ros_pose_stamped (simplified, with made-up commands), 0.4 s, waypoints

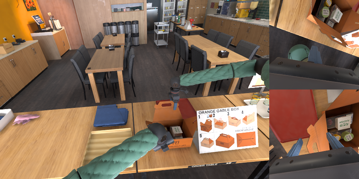R 612 -650 203, 0 0 -100, -62 78 0, 82. L 493 -252 231, -9 -38 -92, -62 -70 35, 0. Base. Camera 327 205 930, 51 -66 -55, -81 -58 -6
right_pose: {position: {x: 0.6117, y: -0.6500, z: 0.2031}, orientation: {x: 0.330, y: -0.944, z: 0.000, w: 0.001}}
right_gripper: {position: 0.0820}
left_pose: {position: {x: 0.4930, y: -0.2518, z: 0.2310}, orientation: {x: 0.922, y: -0.331, z: 0.021, w: 0.199}}
left_gripper: {position: 0.0000}
base: {forward: 0.0000, left: 0.0000, turn_left: 0.000}

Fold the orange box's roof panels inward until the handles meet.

right_pose: {position: {x: 0.6121, y: -0.6504, z: 0.2030}, orientation: {x: 0.331, y: -0.944, z: 0.000, w: 0.001}}
left_pose: {position: {x: 0.4664, y: -0.3257, z: 0.1737}, orientation: {x: 0.895, y: -0.379, z: 0.028, w: 0.234}}
base: {forward: 0.0000, left: 0.0001, turn_left: 0.000}
